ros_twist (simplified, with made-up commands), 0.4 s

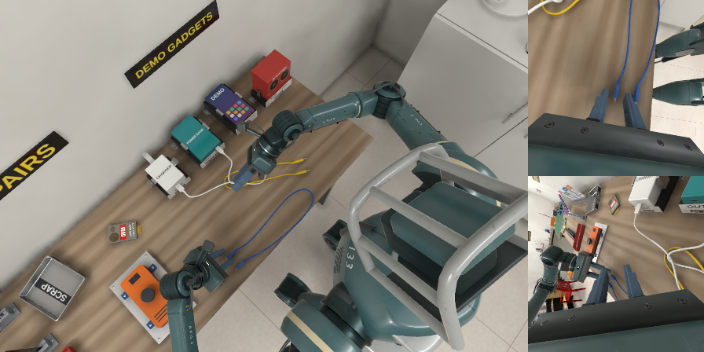R 452 65 149, 12 81 -57, 55 -53 -64, 27. L 356 226 32, -3 -57 -82, -100 4 1, 27. Base. Camera 170 222 1053, 25 -23 -94, -73 -69 -3

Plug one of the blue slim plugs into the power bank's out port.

right_twist: {linear: {x: 0.000, y: 0.000, z: 0.000}, angular: {x: 0.00, y: 0.00, z: 0.00}}
right_gripper: {position: 0.027}
left_twist: {linear: {x: -0.001, y: -0.002, z: -0.035}, angular: {x: 0.00, y: 0.00, z: 0.00}}
left_gripper: {position: 0.027}
cmd_vel: {linear: {x: 0.000, y: 0.000}, angular: {z: 0.000}}
